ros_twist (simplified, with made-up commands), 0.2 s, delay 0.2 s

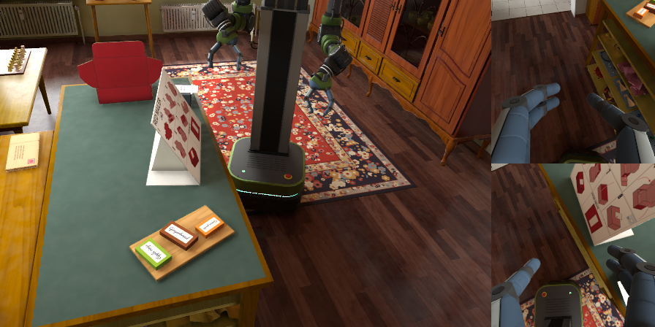R 443 -225 257, 53 0 -85, 0 -100 0, 100, tips 0 -59 145, 12 58 146, -12 58 147. L 582 181 170, 66 3 -75, 3 -100 -2, 40, tips 0 29 145, 12 -28 147, -12 -28 147. Base. Camera 1975 3 942, -79 -6 -61, -12 99 6

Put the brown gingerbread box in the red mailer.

right_twist: {linear: {x: -0.004, y: 0.000, z: 0.004}, angular: {x: 0.00, y: 0.00, z: 0.00}}
right_gripper: {position: 0.100}
right_thumb: {thumb_x: 0.000, thumb_y: 0.000, thumb_z: 0.000}
right_index: {index_x: 0.000, index_y: 0.000, index_z: 0.000}
right_middle: {middle_x: 0.000, middle_y: 0.000, middle_z: 0.000}
left_twist: {linear: {x: -0.003, y: -0.002, z: 0.005}, angular: {x: 0.00, y: 0.00, z: 0.00}}
left_gripper: {position: 0.040}
left_thumb: {thumb_x: 0.000, thumb_y: 0.000, thumb_z: 0.000}
left_index: {index_x: 0.000, index_y: 0.000, index_z: 0.000}
left_middle: {middle_x: 0.000, middle_y: 0.000, middle_z: 0.000}
cmd_vel: {linear: {x: 0.289, y: 0.171}, angular: {z: -0.14}}
